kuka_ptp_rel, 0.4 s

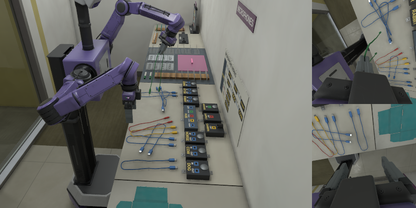R joints 78 98 129 120 -14 -147 86, 346 -429 330, 0 0 -100, 0 -100 0, 94. L joints 154 2 21 80 38 -127 121, 449 152 389, -42 9 -90, 74 -55 -40, 3. Torso joints 766. Base. Camera 508 -1311 951, -5 84 -54, 100 6 0

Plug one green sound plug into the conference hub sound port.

R: PTP_REL {A1 0.04, A2 0.08, A3 -0.05, A4 0.01, A5 -0.05, A6 0.08, A7 -0.13}
L: PTP_REL {A1 0.04, A2 -0.03, A3 0.00, A4 -0.05, A5 0.11, A6 -0.13, A7 0.08}
L: GRIP(0.0)
